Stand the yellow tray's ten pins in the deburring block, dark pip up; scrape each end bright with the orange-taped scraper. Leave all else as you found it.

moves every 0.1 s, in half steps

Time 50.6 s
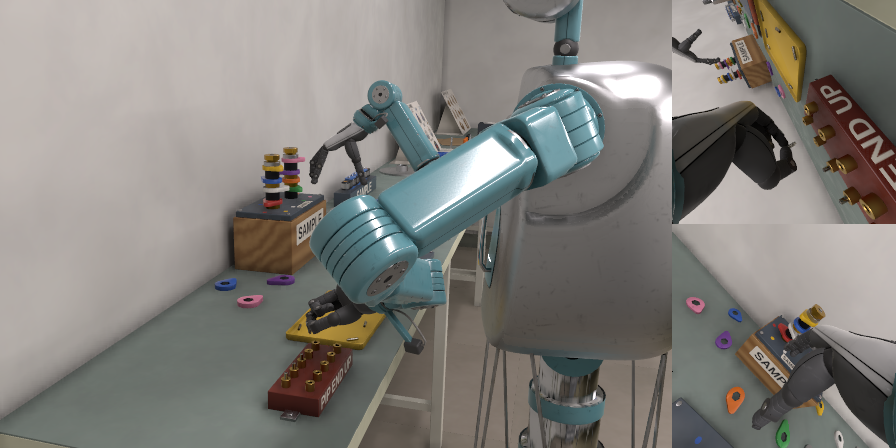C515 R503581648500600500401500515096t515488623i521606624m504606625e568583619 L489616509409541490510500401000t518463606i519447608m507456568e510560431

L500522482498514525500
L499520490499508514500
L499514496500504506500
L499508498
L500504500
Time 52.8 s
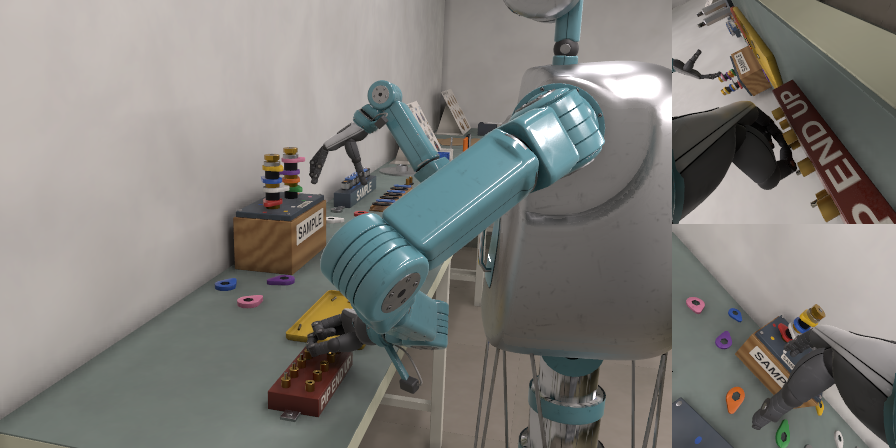C515 R503581648500600500401500515096t515488623i521606624m504606625e568583619 L489624507406533495505500400000t517463606i519447608m507456568e513565430

L500500500501504502500t500501500i500499500
L500498500500504500500t500502500i500498500
L507484505498500494500t501503500i500497500
L512470514497496487500t500504500i499496500
L518460534495496473500t500508500i499490500m500500502
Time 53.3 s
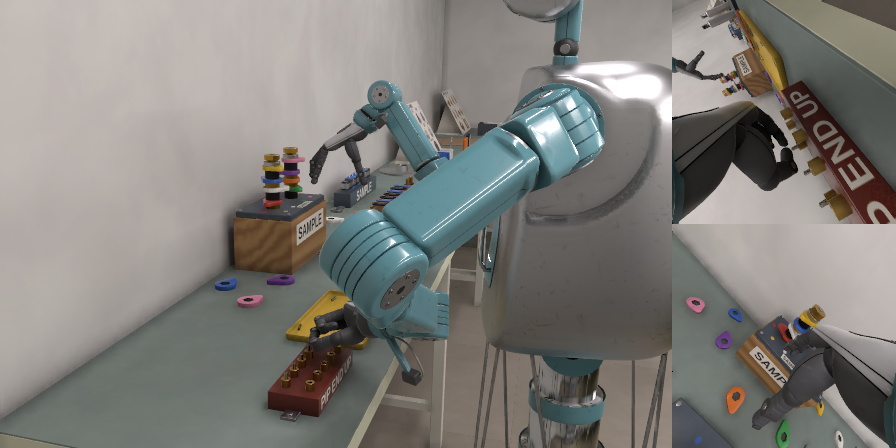C515 R503581648500600500401500515096t515488623i521606624m504606625e568583619 L491621509407536496504499400000t518466606i519444608m507456568e513563429

L527456556494500458500t499512501i498485500m500501503
L536460580491502452500t498516501i498482500m500500505e454470563
L539468593488502452500t497515507i497482504e450474592
L540478600490500454500t498515513i498482513m500500503e454480607
L540486600489498457500t499517516i499486516e465484611
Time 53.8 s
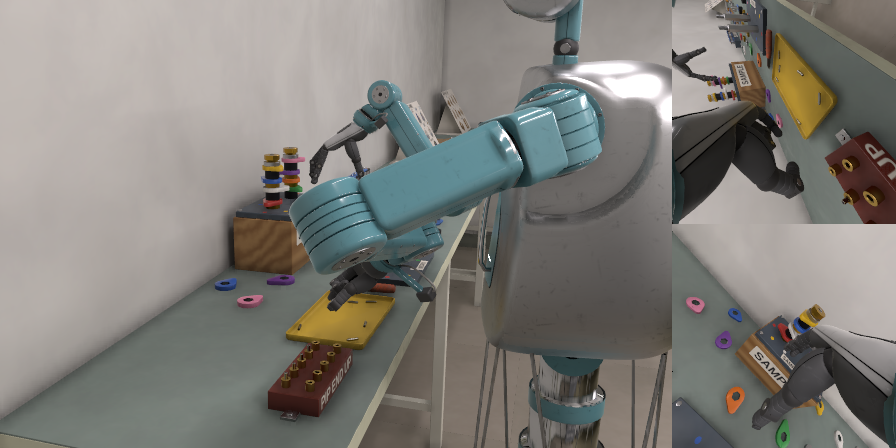C515 R503581648500600500401500515096t515488623i521606624m504606625e568583619 L500613529428569492501490401033t515486613i515419614m507456573e502557447

L538494601491498458500t501513511e477490612
L537496602492496460500t501505505i500497505e487492608
L537502602492496460500t501500501i500498501e497496605
L537506602491496458500t501500500
L536514601488494455500
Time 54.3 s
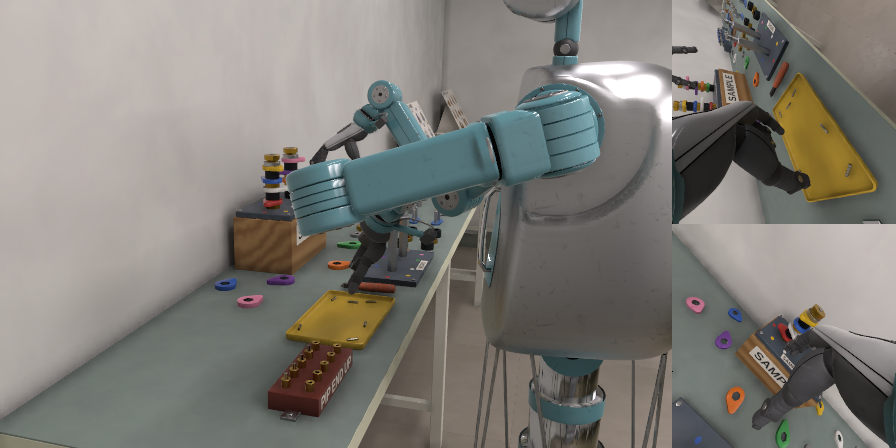C515 R503581648500600500401500515096t515488623i521606624m504606625e568583619 L511613556458589483499480402049t516497625i515409625m507457574e499555476

L533520598488494452500t499501500
L527526585490494454500
L520530564491492458500
L512532539493494470500
L507528520496496483500
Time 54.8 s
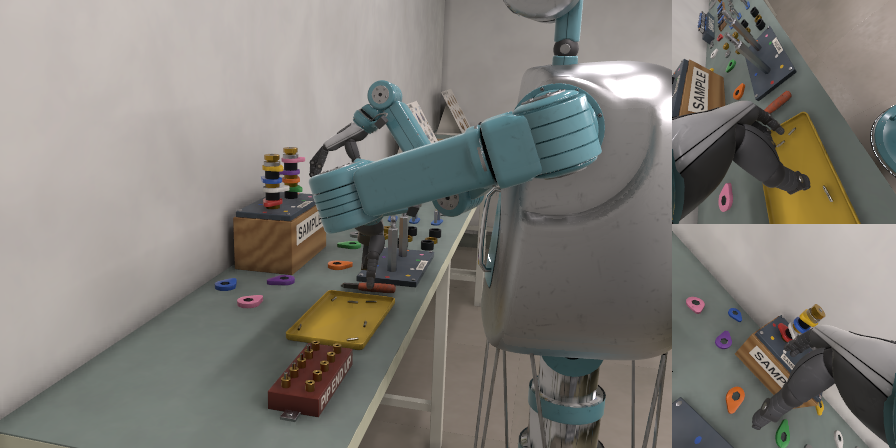C515 R503581648500600500401500515096t515488623i521606624m504606625e568583619 L519620575495596471496471404050t515498624i515408625m507457574e507560496

L501516507
L498506501
hold
hold
hold
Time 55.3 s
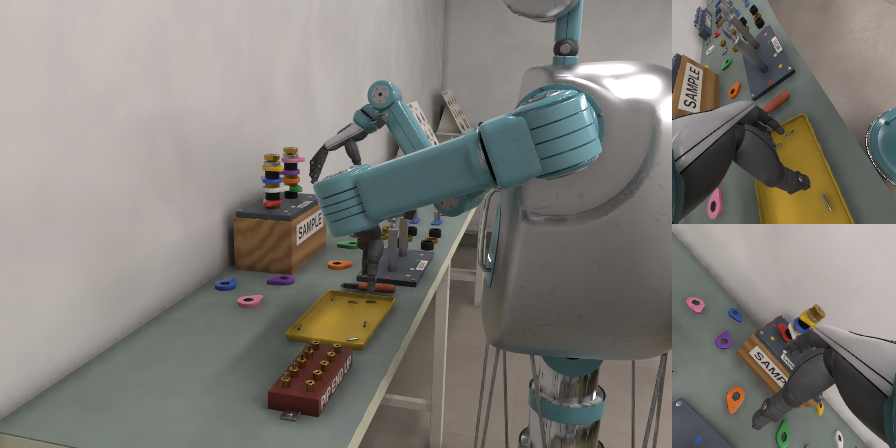C515 R503581648500600500401500515096t515488623i521606624m504606625e568583619 L519622576498596471496471404050t515498624i515408625m507457574e508561497

L499508498502498499500
L500516497500496497500
L500522497499496498500
L500520500
L500516500
